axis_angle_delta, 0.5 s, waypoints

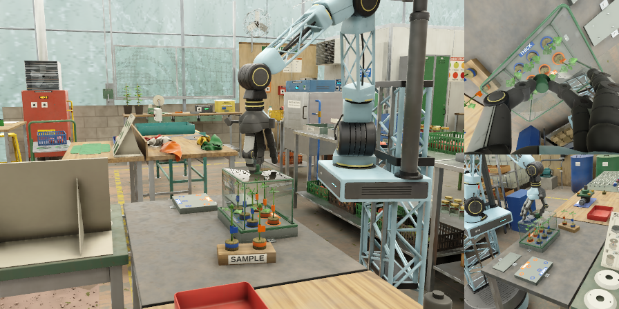R 460 254 208, -2 -5 -100, -45 -89 5, 19, tips 0 -22 176, 30 94 176, 0 21 178, -30 99 175. Base. Camera 549 1517 451, -1 -99 -16, -100 1 -1

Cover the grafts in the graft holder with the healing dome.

position: 0.1 0.3 0.0; rotation: 0.73 -0.55 0.41 0.1; gripper: 0.5; thumb: 0.0 1.1 -0.4; index: 0.0 0.1 0.0; middle: 0.0 -1.7 -0.6; ring: 0.0 0.0 0.0
base: 0.0 0.0 0.0
